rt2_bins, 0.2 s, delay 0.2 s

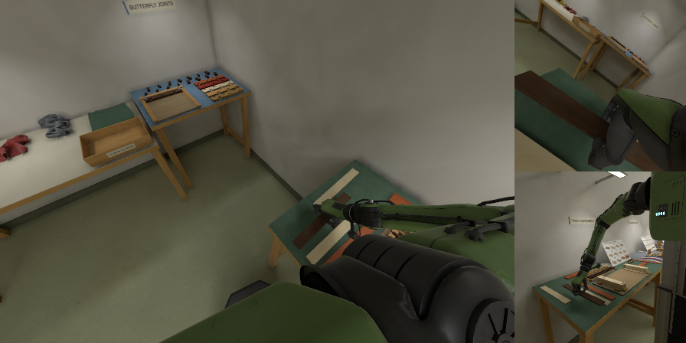R 283 -403 47, 1 0 -100, 96 29 1, 22, tips 17 21 107, 17 71 108, 6 44 66, -10 38 58. Base. Head -23 52. Camera 119 -30 741, 57 -24 -78, -39 -92 0

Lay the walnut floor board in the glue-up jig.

0 137 130 137 126 127 154 236 128 128 128 128 128 128 128 128 128 128 128 128 128 128 128 128 128
